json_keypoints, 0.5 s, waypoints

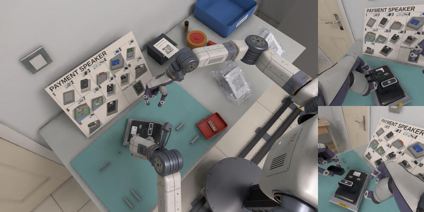R 629 39 1014, -21 52 -83, 93 37 0, 18, tips 15 24 124, 15 70 126, 6 43 74, -10 40 66, -21 39 59. L 590 181 1001, 19 -46 -87, -93 -37 -1, 10, tips 17 -30 124, 16 -65 125, 6 -45 63, -10 -43 56, -22 -42 51. Base. Camera 411 367 1841, 21 -36 -91, -86 -51 0
{"right": {"points": [653.7, -23.1, 1113.7, 611.2, 32.4, 1014.3, 646.4, 46.6, 1014.5], "thumb": [15.2, 23.7, 124.0], "index": [15.2, 70.2, 125.8], "middle": [6.3, 43.0, 74.2], "ring": [-9.6, 40.1, 66.1], "little": [-21.1, 39.2, 59.3]}, "left": {"points": [566.9, 236.0, 1105.2, 575.6, 175.5, 1000.9, 603.6, 186.6, 1001.1], "thumb": [16.5, -30.0, 123.7], "index": [15.5, -65.5, 125.5], "middle": [6.4, -44.6, 62.8], "ring": [-9.9, -43.3, 55.8], "little": [-21.7, -41.6, 50.8]}, "base": [0.0, 0.0, 0.000]}

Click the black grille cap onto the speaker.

{"right": {"points": [657.8, -31.2, 1114.9, 614.2, 25.5, 1016.7, 648.8, 39.8, 1016.7], "thumb": [15.3, 23.8, 124.0], "index": [15.2, 69.7, 125.8], "middle": [6.2, 43.2, 74.5], "ring": [-9.7, 40.0, 66.2], "little": [-20.9, 39.2, 59.3]}, "left": {"points": [565.7, 191.3, 1082.9, 579.5, 132.2, 978.9, 598.2, 139.3, 979.3], "thumb": [18.2, -46.8, 118.0], "index": [18.0, -47.7, 120.0], "ring": [-10.0, -43.6, 55.6], "little": [-21.3, -41.6, 50.8]}, "base": [0.1, 0.1, 0.000]}
